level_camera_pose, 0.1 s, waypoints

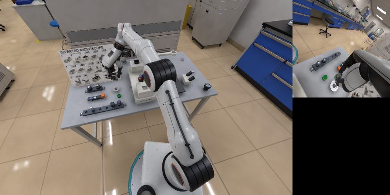R -217 528 574, 0 100 -1, -81 -1 -58, 8, tips 21 45 176, 22 84 178, 10 65 89, -15 60 79, -31 60 72. Base. Camera 1434, 0 80 60, 100 0 0
R446632393500600499419499442008t500500500i500500500m500500500r500500500l500500500 B500500500

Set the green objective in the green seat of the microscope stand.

R463629408500600500406499465000t501514496i502487496l501500500
